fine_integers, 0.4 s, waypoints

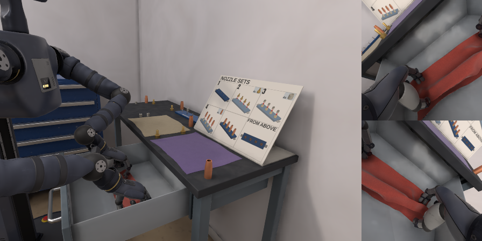R 436 -267 667, 0 0 -100, 93 38 0, 45, tips 15 17 124, 24 76 125, 7 77 125, -10 40 66, -21 40 59. L 363 -58 667, 0 0 -100, -93 -37 -1, 45, tips 15 -17 124, 23 -76 125, 6 -76 125, -10 -40 66, -22 -39 59. Base. Camera 496 -831 1147, 15 94 -30, 99 -14 3
43643,-26724,66727,-17519,-26065,6,4458,1512,1672,12449,2374,7610,12496,661,7650,12515,-1023,4050,6585,-2128,4002,5872,36263,-5808,66716,-25981,17578,-36,4460,1506,-1674,12404,2329,-7645,12525,627,-7622,12522,-970,-4011,6596,-2174,-3933,5935,0,0,0

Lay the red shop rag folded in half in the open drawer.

43177,-26967,66744,-17516,-26077,13,4476,1532,1616,12377,2405,7649,12473,641,7694,12533,-1026,4056,6547,-2153,3906,5944,35765,-6018,66715,-25985,17581,-50,4458,1520,-1598,12393,2325,-7686,12528,626,-7663,12515,-975,-4018,6537,-2160,-3935,5951,0,-2,1
